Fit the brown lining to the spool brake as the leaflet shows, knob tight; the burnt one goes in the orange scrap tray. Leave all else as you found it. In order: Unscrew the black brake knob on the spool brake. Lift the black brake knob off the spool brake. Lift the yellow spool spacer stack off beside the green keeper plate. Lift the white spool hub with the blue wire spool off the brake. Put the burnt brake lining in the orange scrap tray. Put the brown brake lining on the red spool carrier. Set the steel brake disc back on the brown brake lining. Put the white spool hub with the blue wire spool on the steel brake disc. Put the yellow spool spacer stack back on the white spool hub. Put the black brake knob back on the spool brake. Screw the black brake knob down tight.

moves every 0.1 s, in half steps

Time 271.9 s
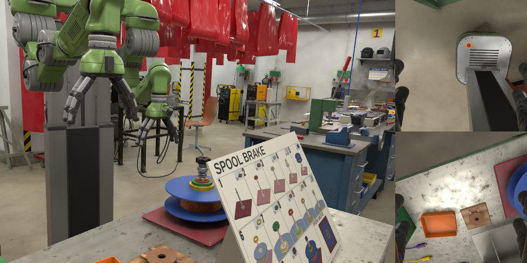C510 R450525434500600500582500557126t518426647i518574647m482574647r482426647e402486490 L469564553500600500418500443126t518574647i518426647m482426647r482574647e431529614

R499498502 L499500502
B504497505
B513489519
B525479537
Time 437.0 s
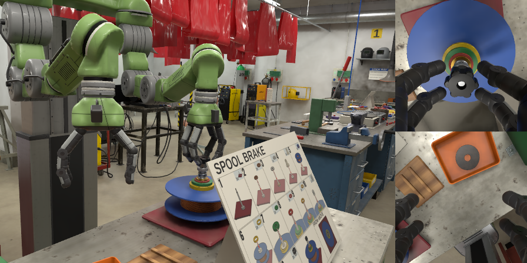C510 R458549396503600491404500473096t518444646i518556647m482556647r482444646e408506458 L509554460501600500574500568036t519526646i518474647m482474647r482526647e470514523

L500498503498388501500e505502496
L500498503500388500500e503500498
L500498503500388500500e503498498
L500498503499388498500e503500498
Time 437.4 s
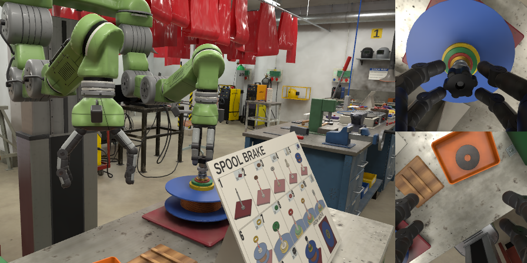C510 R458549396503600491404500473096t518444646i518556647m482556647r482444646e408507458 L510554460500600500510500600036t519526646i518474647m482474647r482526647e470514523

L500498503499388498500e502502499
L498498504498388501500e503500498
L498498504498388501500
L500500503500388500500t499498500i500503500m500504500r500497500
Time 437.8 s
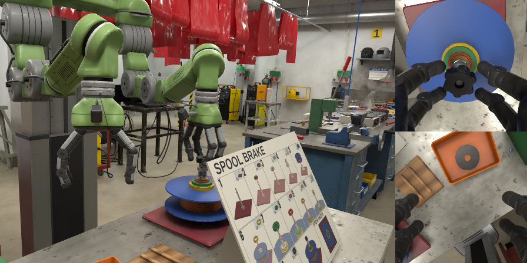C510 R458549396503600491404500473096t518444646i518556647m482556647r482444646e408507458 L510554460500600500425500566036t519526646i518474647m482474647r482526647e470515523

L498498501500394500500t499492500i500508500m500509500r500491500
L498498501500408500500t500496500i500502500m500503499r500498499e504510495
L500498503499444498500t500495499i500507498m500508498r500492498
Lt500492497i500513495m500515494r500486495
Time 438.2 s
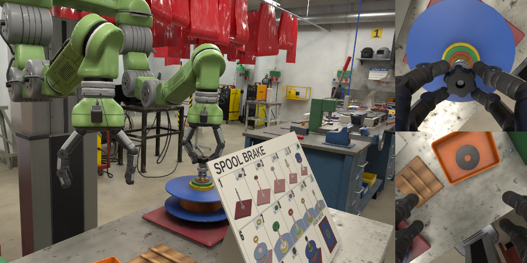C510 R458549396503600491404500473096t518444647i518556647m482556647r482444646e408507458 L510554460500600500401500511026t518520646i518479646m482478647r482521646e471518521

L498498504500498500500t500489496i500517494m500518493r500483494
Lt500492497i500509497m500512496r500491497
Lt500492498i500506499m500513496
L498498504500508500500
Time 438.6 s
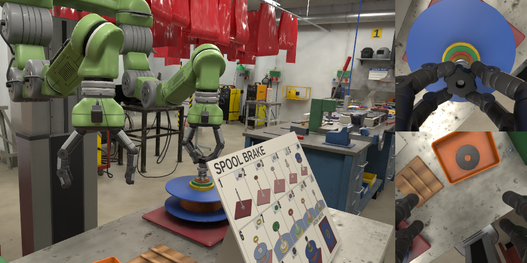C510 R458549396503600491404500473096t518444646i518556647m482556647r482444646e408507458 L510554460500600500400500507016t519518645i518486644m482482646r482513644e471518522

L498498504500540500500
L498498504500576500500i500507498r500493498
L497498502500598500500
L497498502500608500500t499491497i500510497m500515495r500491497
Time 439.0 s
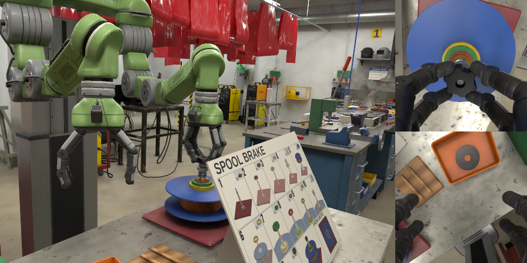C510 R458549396503600491404500473096t518444646i518556647m482556647r482444646e408507458 L510554460501600500410501544016t519517646i518485645m482482646r482513644e470516522

L497498502500612500500t499490496i500511496m500517494r500489496
L497498502500614500500t499489495i500513494m500519492r500488494
L497498502500612500500i500513495r500488495
L497498502500612500500
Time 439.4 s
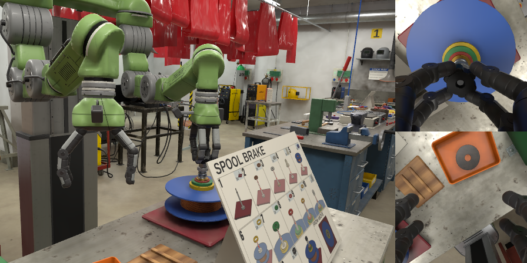C510 R458549396503600491404500473096t518444646i518556647m482556647r482444646e408507458 L510554460500600499482501598015t518517646i518487644m482482646r482512644e470512523

L497498502502612499500i500512495
L497498502502612499500
L495498504500612500500
L495498504500612500500
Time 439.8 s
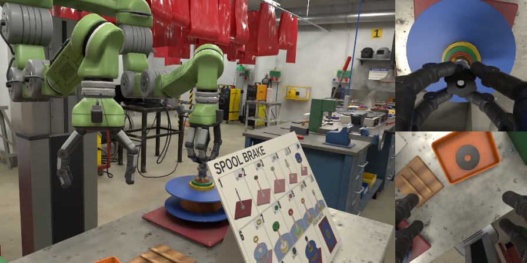C510 R458549396503600491404500473096t518444646i518556647m482556647r482444646e408507458 L510554460500600499561500579014t518517646i518487644m482483646r482512644e469509524

L495498504500612500500
L495498504502614499500
L495498504502612499500i500510496m500518493
L496498505500612500500
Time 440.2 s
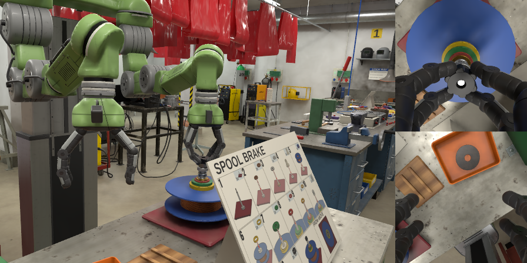C510 R458549396503600491404500473096t518444646i518556647m482556647r482444646e408507458 L510554460501600500600499508014t518518646i518488644m482483646r482512645e468505525

L498498504500612500500
L498498504502612499500e502494496
L496498505502612499500e504502495
L498498504500612500500
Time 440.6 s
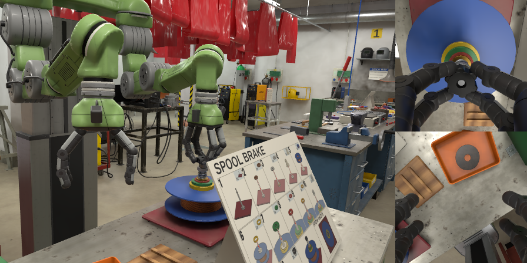C510 R458549396503600491404500473096t518444646i518556647m482556647r482444646e408507458 L510554460501600500579499439014t518518646i518488644m482483646r482512645e468503525

L498498504500612500500
L498498504500612500500
L498498504502612499500
L498498504502614499500t500488495i500509497m500516494r500487494
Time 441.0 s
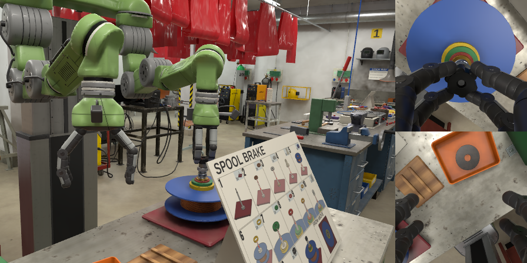C510 R458549396503600491404500473096t518444646i518556647m482556647r482444646e408507458 L510554460500600500498500400015t519518646i518488644m482484646r482512644e468499525

L498498504500614500500
L498498504500612500500t500491497i500507498m500512496r500490496
L498498504500612500500t500497499i500503499m500504499r500497499
L498498504500610500500t500501500i500500499m500499500r500501500
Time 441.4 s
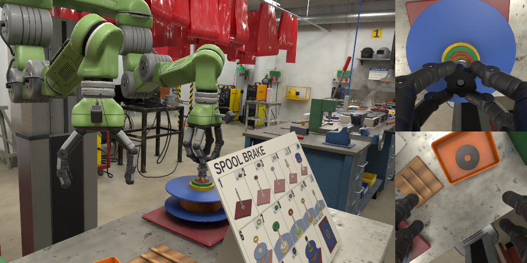C510 R458549396503600491404500473096t518444646i518556647m482556647r482444646e408507458 L510554460500600500424500435015t519518646i518487645m482483646r482512644e468496526

L498498504500596500500t499502500i500499499r500502500
L498498504500580500500t499502500i500499499m500499499r500502500
L498498504500558500500t499503500i500498500m500498499r500502500
L500498503500534500500t500506500i500493501m500494500r500508501
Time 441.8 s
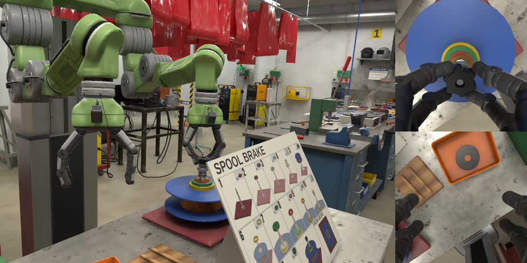C510 R458549396503600491404500473096t518444646i518556647m482556647r482444646e408507458 L509554460500600500401500490021t518521646i518484644m482481646r482514644e468496526

L500498503500506500500t500507501i500490502m500493501r500509502
L500498503500480500500t500504501i500489502m500493501r500509502
L500500503500454500500i500494501m500496500
L498500501498432501500i500498500m500499500r500503500
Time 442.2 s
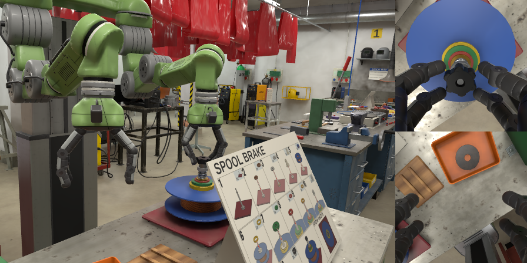C510 R458549396503600491404500473096t518444646i518556647m482556647r482444646e408507458 L510554460500600500402500478037t518526647i518474646m482474646r482524646e468497525

L500498503497410500500r500502500
L500498503500396500500i500501500
L498498504500390500500
L500498503500388500500
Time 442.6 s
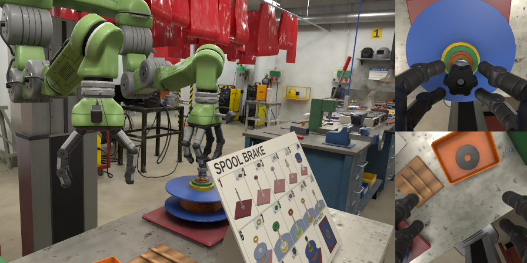C510 R458549396503600491404500473096t518444646i518556647m482556647r482444646e408507458 L510554460500600500434500425037t518526647i518474646m482474646r482525646e468502525

L500500503500388500500
L500500503500388500500
L497498502500388500500
L498498504500388500500
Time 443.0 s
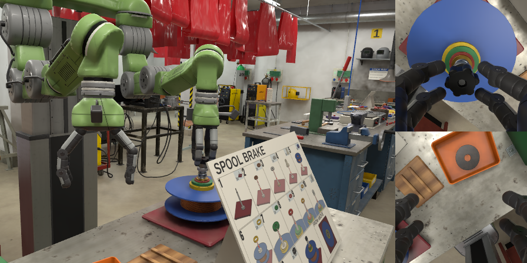C510 R458549396503600491404500473096t518444646i518556647m482556647r482444646e408507458 L509554460500600500522500402036t518526647i518474646m482474646r482526646e469507524

L500498503499388498500
L500500503500388500500
L498500501498388501500
L500498503498388501500
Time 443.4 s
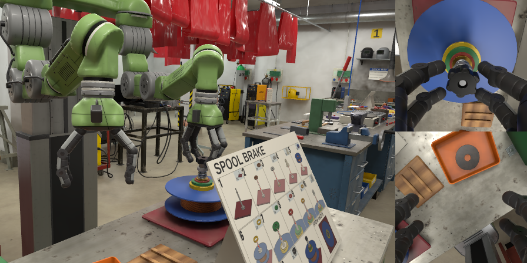C510 R458549396503600491404500473096t518444646i518556647m482556647r482444646e408507458 L509554460500600500587500451036t518526647i518474646m482474646r482526646e469512523

L500498503500388500500
L500498503500388500500e502508493
L498500504500388500500
L498498504500388500500e505502496
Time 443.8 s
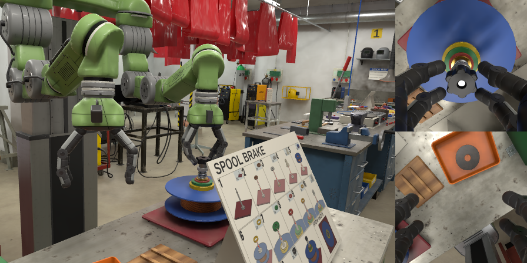C510 R458549396503600491404500473096t518444646i518556647m482556647r482444646e408507458 L510554460500600500595500532036t518526647i518474646m482474646r482526646e470515523

L500498503500388500500e503496498
L498498501498388501500e503496498
L500500503498388501500e503500498
L500498503500388500500e503498498
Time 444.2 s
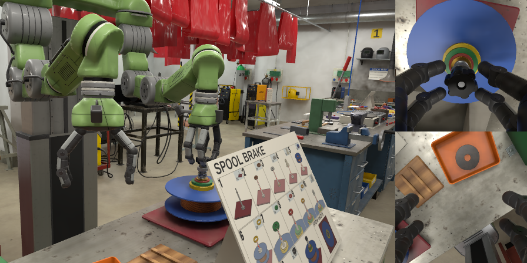C510 R458549396503600491404500473096t518444646i518556647m482556647r482444646e408507458 L509554460500600500540500592036t518526647i518474646m482474646r482526646e470514523

L500498503500388500500e503498498
L498498504500388500500e502502499
L498498504499388498500e503502498
L500498503499388498500e503500498
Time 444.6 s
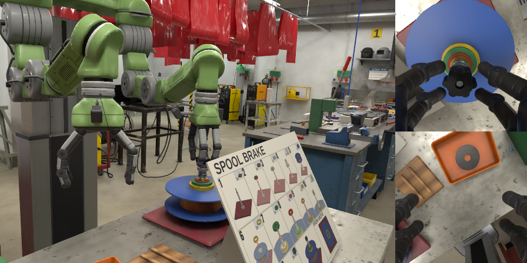C510 R458549396503600491404500473096t518444646i518556647m482556647r482444646e408507458 L509554460500600500459500591036t518526647i518474646m482474646r482526646e470515523

L500498503498388501500
L500500503498390501500t500497500i500502500m500502500r500498500e505510496
L500500503500394500500t500495500i500504500m500504500r500495500
L500500503500406500500t500495500m500504500
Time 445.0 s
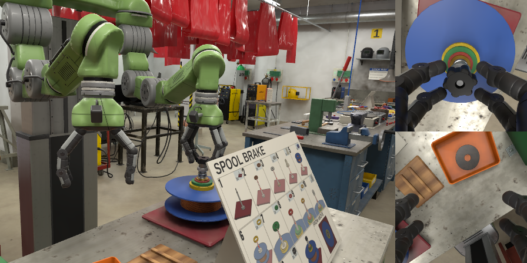C510 R458549396503600491404500473096t518444646i518556647m482556647r482444646e408507458 L510554460500600500409500541034t518525647i518475646m482475646r482525646e470516522

L498498501499444498500t500495500i500504500m500504500r500495500
Lt500495500i500504500m500504500r500495500
L498498504500498500500t500495500i500504500m500504500r500495500
Lt500497500i500504500m500504500r500495500
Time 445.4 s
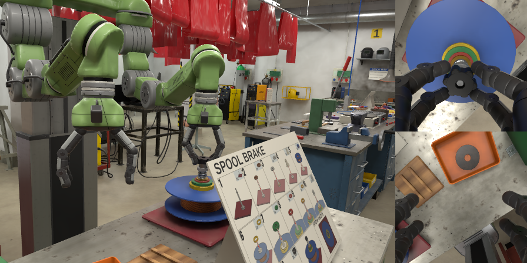C510 R458549396503600491404500473096t518444646i518556647m482556647r482444646e408507458 L509554460500600500400500508022t518518647i518481646m482479646r482518646e470518522

L498498504500506500500t500500499i500504500m500499500r500495500
L500498503500532500500i500499500m500499500r500495500
L500498503500562500500t500497499i500501499m500502499r500499499
L500498503500588500500t500489497i500513495m500515495r500488495
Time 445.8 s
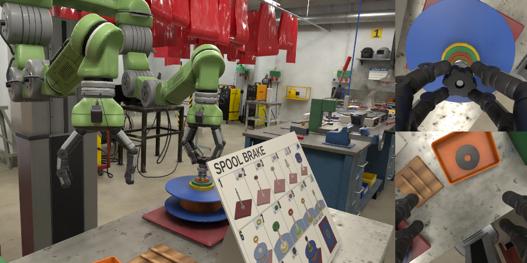C510 R458549396503600491404500473096t518444647i518556647m482556647r482444646e408507458 L509554460500600500403500523022t518519646i518481647m482478647r482515647e470517522

L500498503500604500500t500481493i500526489m500527489r500475488
L500498503500610500500t500474487i500537480m500537480r500463478
L500498503500608500500t500473486i500537479m500538479r500463477
L498498501500598500500
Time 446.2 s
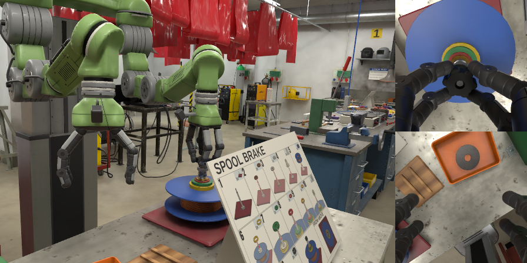C510 R458549396503600491404500473096t518444646i518556647m482556647r482444646e408507458 L510554460500600500446500584015t519515646i518484646m482482646r482513646e470514523

L497496502500584500500t499474486
L497496502500576500500
L497498502500574500500
L497496502500574500500
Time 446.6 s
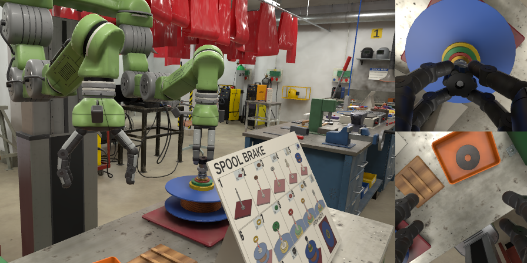C510 R459549396503600491404500473096t518444646i518556647m482556647r482444646e408507458 L510554460500600500513500599015t519515646i518484645m482482646r482514646e469511524

L497496502500574500500
L497498502500574500500
L497498502500574500500
L497498502500576500500
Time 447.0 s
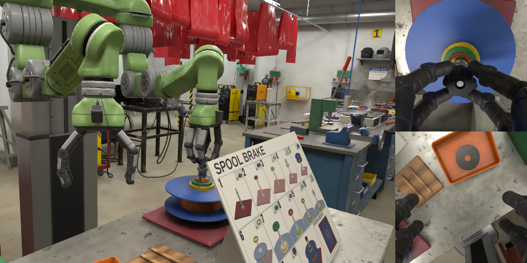C510 R458549396503600491404500473096t518444646i518556647m482556647r482444646e408507458 L510554460500600500557500582015t519515646i518484645m482482646r482514646e469508524

L497496502500576500500
L494496502500574500500
L495496504500574500500
L495496504500576500500
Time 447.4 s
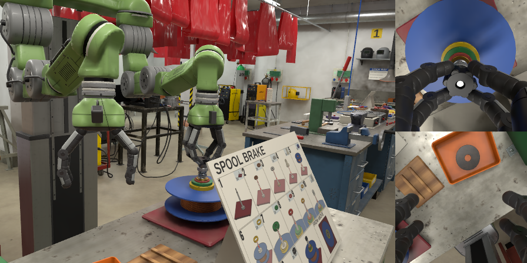C510 R459549396503600491404500473096t518444646i518556647m482556647r482444646e408507458 L510554460500600500592500539015t519515646i518484645m482482646r482514646e469506525

L495496504500576500500
L495496504500574500500
L495496504500574500500
L495496504500576500500
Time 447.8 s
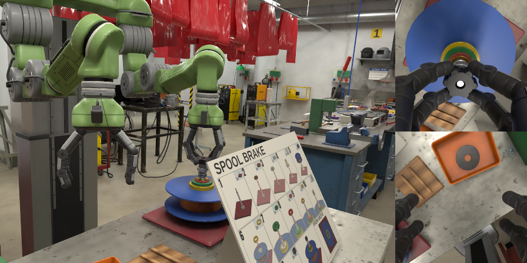C510 R458549396503600491404500473096t518444647i518556647m482556647r482444646e408507458 L510555460500600500599500485015t520515646i518484645m482483646r482514646e469503525

L495496504500576500500i501536479m501535480e502498496
L495496504500576500500
Re505498496 L496496505500578500500e502500496
Re503494498 L496496505500578500500i501536479m501533481r501462477e502504496
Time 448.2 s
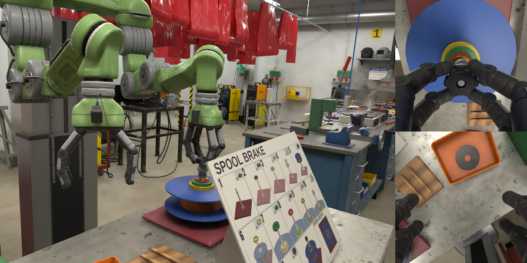C510 R458549396503600491404500473096t518444647i518556647m482556647r482444646e408507458 L510555459500600500571500430015t521514646i518483646m482485645r482516646e468503525

L498496504500574500500t497475486i501536479m501532482r501462477
L495496504500556500500i501538478m501531483r501460477
L492496503500538500500t497482489i500525484m500532481r500459476
L492496503502530499500
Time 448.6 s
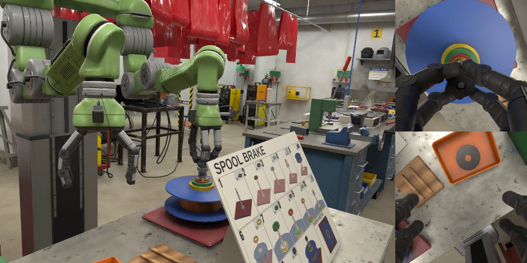C510 R459549396502600491404500473096t518444646i518556647m482556647r482444646e408506459 L510555460500600499540499408000t521508644i518493642m482489644r482518647e468503525

L495494504502526499500m500527484
L496494501500524500500i500526485r500469482
L496494501498530501500
L496494501500548500500
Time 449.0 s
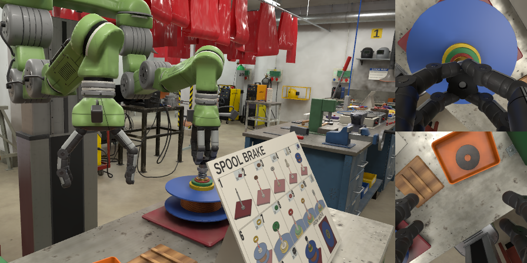C510 R458549396503600491404500473096t518444646i518556647m482556647r482444646e408506458 L510555460500600500519500402000t522507644i518492642m482492643r482511645e468502525

L496494501500562500500t496482489i500527484m500523486r500470483
L496494501500556500500
L497494502500540500500
L497494502500532500500
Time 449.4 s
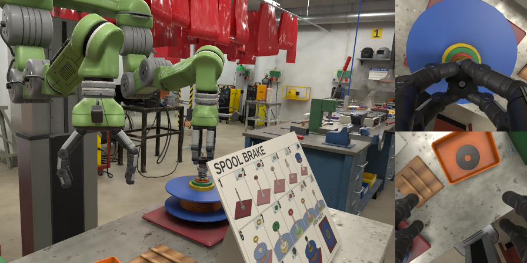C510 R458549396503600491404500473096t518444646i518556647m482556647r482444646e408506458 L510555460501600500483500401000t522507643i518490643m482493643r482512645e468500526

L497498502500490500500
L500498503500478500500i500531482r500468481
L498498504
Lr500470483
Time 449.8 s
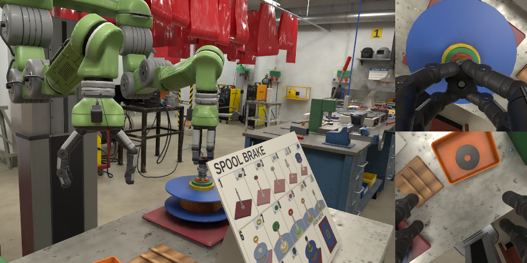C510 R458549396503600491404500473096t518444646i518556647m482556647r482444646e408506458 L510555460501600500489500401002t521507644i518490643m482492644r482511645e468500526

hold
Lt498490495i500516493m500512494r500484493
Lt501500500i500501500m500501500r500499500
Re503498498 L498498504500500500500t500501500i500499500m500499500r500501500e502508496
Re503496498 Lt499501500i500499500m500499500r500501500e504512495
Li500501500r500499500
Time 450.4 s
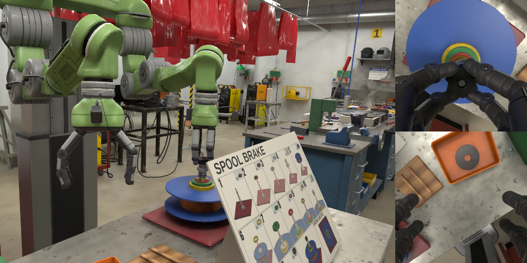C510 R458549396503600491404500473096t518444646i518556647m482556647r482444646e408506459 L510555460501600500489500401005t522509644i518489643m482491644r482513646e468502525

L498500504500500500500i500499500r500500499
L498500504500498500500t499505500i500495501m500494500r500505500
Lt498515501i500484502m500483501r500514500
L498490504t498525501i500473503m500473502r500522500
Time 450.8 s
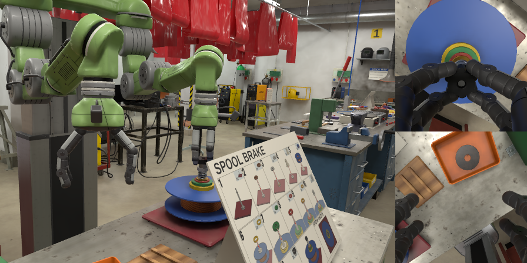C510 R458549396503600491404500473096t518444646i518556647m482556647r482444646e408506459 L510555460501600500490500401013t520516645i518487643m482489643r482518646e468502525

L499474506t498526501i500463502m500463501r500524500
L503454510t499503501i500479503m500481502r500502501
L508438514t499498501i500496501m500497501r500499501
L521438525t500505501i500498501m500498501r500505501
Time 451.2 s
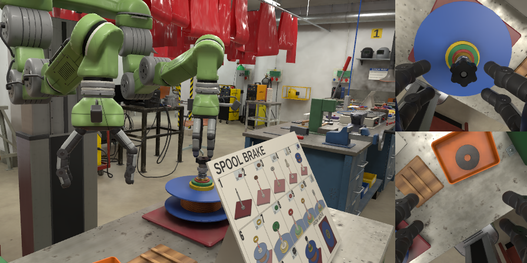C510 R458549396503600491404500473096t518444647i518556647m482556647r482444646e408506459 L510548461501600500490500401060t519533646i518457646m482460646r482534646e469497526

L537452540t500513500i500495500m500494500r500513500
L548462552t500507500i500498500m500498500r500507500
L553468558t500507500i500495500m500495500r500508500
L546472553t500504500
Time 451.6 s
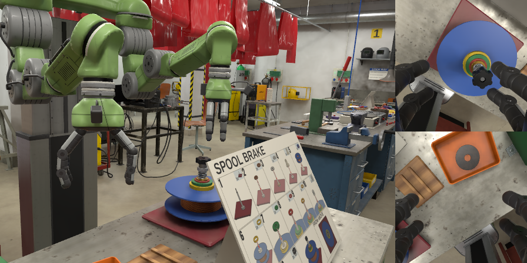C510 R458549396503600492404500473096t518444646i518556647m482556647r482444646e408506458 L520537470501600499490499401071t518542647i518455647m482458646r482542647e472492530

L535480541t500509500i500491500m500491500r500510500
L519488526t500508500m500491500r500509500
L505494511i500496500
hold
